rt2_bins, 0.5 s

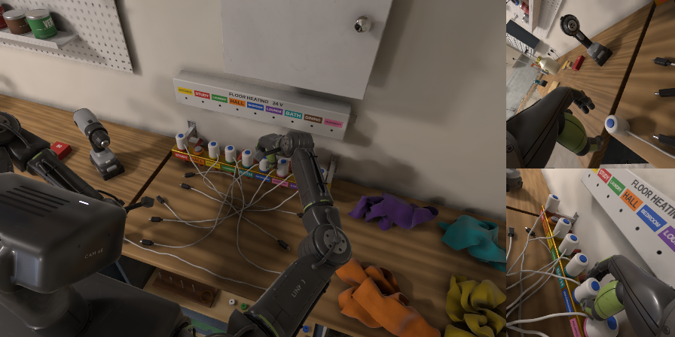R 677 -91 119, 10 13 -99, 70 70 16, 27, tips 14 25 124, 23 67 125, 6 67 125, -10 43 56, -22 42 51. L 311 262 84, -7 21 -97, -59 -80 -13, 51, tips 14 -14 124, 23 -80 125, 6 -80 126, -10 -41 66, -22 -39 59. Base. Camera -59 -299 875, 66 22 -72, 33 -94 1

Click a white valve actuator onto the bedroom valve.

0 129 128 139 128 128 128 221 128 128 128 128 128 128 128 128 128 128 128 128 128 128 128 129 128 128 128 128 128 119 128 128 128 128 128 128 128 128 128 128 128 128 128 128 128 128 128 128
